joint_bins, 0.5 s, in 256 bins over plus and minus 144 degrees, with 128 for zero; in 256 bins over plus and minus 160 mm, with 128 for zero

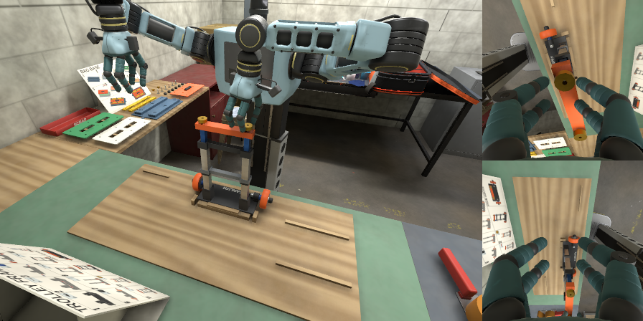R joints 120 43 -96 94 113 -103 -141, 463 -188 440, -2 0 -100, -97 -23 1, 40, tips 18 -28 131, 19 28 131, -19 28 131, -19 -28 131. L joints 119 49 -100 124 -65 86 70, 362 123 364, -1 -9 -100, 100 -6 0, 35, tips 18 26 131, 19 -26 131, -19 -26 131, -19 26 131. Torso joints 810. Base. Camera 876 408 652, -71 -39 -58, -50 86 3

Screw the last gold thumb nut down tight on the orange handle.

128 128 128 128 128 128 128 92 128 128 128 128 128 128 128 128 128 128 128 128 134 127 122 128 127 126 178 80 128 128 128 128 128 128 128 128 128 128 128 128 128 128 128 128
